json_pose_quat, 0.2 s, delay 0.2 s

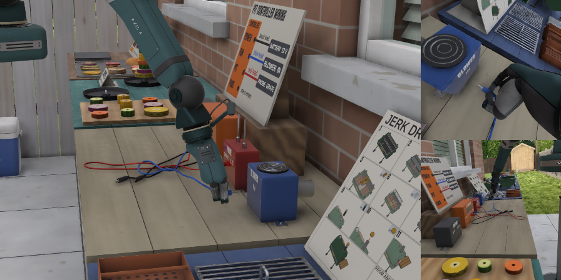R 289 -614 38, 42 23 -88, -39 -83 -40, 0, tips 18 35 106, 19 55 108, 6 45 63. Base. Camera -503 -1612 514, 58 77 -26, 80 -60 1
{"arm": {"position": [0.289, -0.614, 0.038], "rotation": [0.167, -0.939, 0.239, -0.180], "gripper": 0.000, "thumb": [0.018, 0.035, 0.106], "index": [0.019, 0.055, 0.108], "middle": [0.006, 0.045, 0.063]}, "base": [0.000, 0.000, 0.000]}

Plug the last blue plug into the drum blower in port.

{"arm": {"position": [0.296, -0.633, 0.031], "rotation": [0.169, -0.939, 0.242, -0.180], "thumb": [0.021, 0.052, 0.096], "index": [0.023, 0.038, 0.096]}}
